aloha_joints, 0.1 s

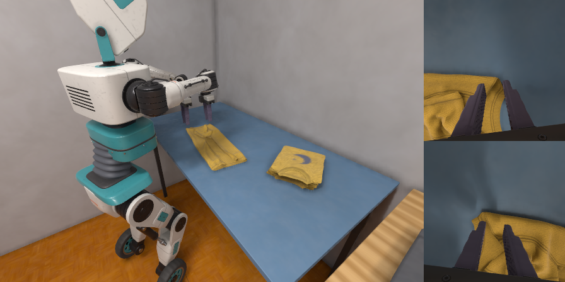R joints 89 1 -102 46 -86 80 71, 599 -47 61, 5 -4 -100, -44 -90 2, 30. L joints 94 16 -106 85 -84 75 -136, 482 45 60, -1 -1 -100, 39 92 -2, 30. Torso joints 329. Base. Camera -326 -747 555, 70 51 -50, 58 -82 -4
[1.645, 0.286, -1.848, 1.480, -1.462, 1.313, -2.371, 0.23, 1.557, 0.024, -1.785, 0.809, -1.499, 1.401, 1.238, 0.24, 0.329, 0.000, 0.000, 0.000]

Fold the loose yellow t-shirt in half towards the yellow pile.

[1.630, 0.259, -1.848, 1.448, -1.473, 1.315, -2.485, 0.23, 1.540, -0.012, -1.785, 0.748, -1.498, 1.393, 1.294, 0.24, 0.329, 0.000, 0.000, 0.000]
